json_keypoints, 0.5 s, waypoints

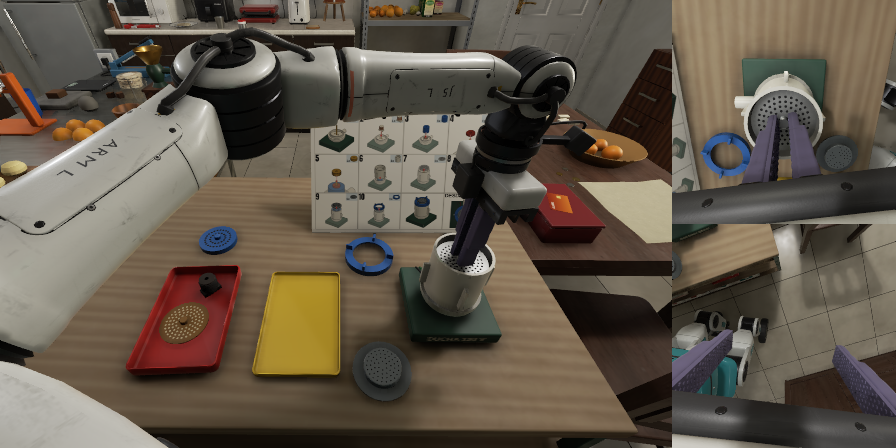R 301 -322 403, 0 0 -100, 0 -100 0, 128. L 544 13 148, 0 0 -100, -81 -58 0, 13. Base. Head 27 41. Camera 145 38 508, 67 34 -66, 45 -89 0
{"right": {"points": [301.1, -321.7, 523.4, 301.1, -247.6, 403.5, 301.1, -395.6, 403.4]}, "left": {"points": [543.7, 12.5, 268.1, 530.4, 3.5, 148.1, 556.9, 22.3, 148.1]}, "base": [0.0, 0.0, 0.000], "head": [0.470, 0.714]}

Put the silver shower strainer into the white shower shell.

{"right": {"points": [300.3, -321.9, 523.6, 300.3, -247.8, 403.6, 300.3, -395.8, 403.6]}, "left": {"points": [543.7, 12.5, 264.9, 523.5, -1.5, 144.8, 563.9, 27.2, 144.9]}, "base": [-0.1, 0.0, 0.000]}
